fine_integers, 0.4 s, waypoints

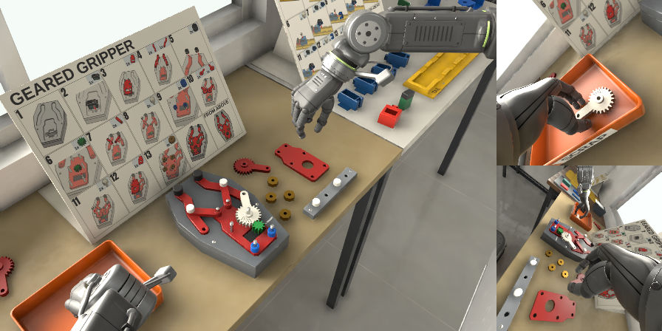R 473 -272 138, 0 0 -100, 42 91 0, 12, tips 13 22 105, 13 57 105, 6 37 62, -8 33 56, -18 32 50. L 570 177 16, 1 0 -100, -100 6 -1, 27, tips 12 -19 105, 20 -58 105, 5 -58 105, -8 -35 50, -18 -34 45. Base. Camera 200 315 701, 40 -57 -72, -81 -59 1
47327,-27167,13777,6678,30667,-20,1182,1283,2233,10451,1302,5672,10540,560,3679,6218,-803,3336,5563,-1823,3235,4952,56978,17682,1644,-21490,22897,-103,2662,1239,-1870,10452,1980,-5787,10534,509,-5797,10520,-835,-3464,5039,-1837,-3353,4542,0,0,0

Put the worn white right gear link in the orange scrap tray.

47325,-27155,13785,6679,30671,-15,1173,1271,2242,10453,1299,5660,10536,556,3650,6174,-809,3404,5480,-1808,3231,4881,57015,17731,3221,-21490,22897,-107,2650,1239,-1970,10452,1978,-5816,10533,506,-5819,10518,-834,-3426,5425,-1744,-3304,4803,-1,-3,-1
